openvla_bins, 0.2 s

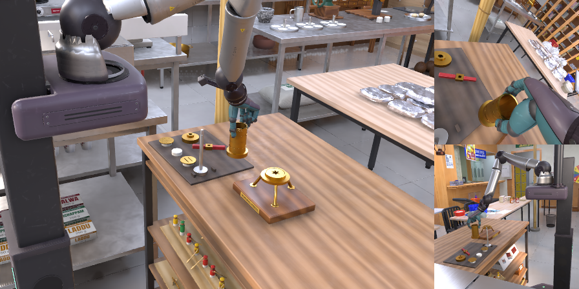R 68 -46 1425, -5 89 45, 52 -37 77, 47, tips 15 15 124, 24 77 125, 7 77 125, -9 41 58, -21 41 52. Base. Camera 750, 5 -89 -45

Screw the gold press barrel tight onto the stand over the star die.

146 128 96 129 111 119 86 128 128 128 128 128 128 128 128 128 127 129 127 128 128 128 128 128 128
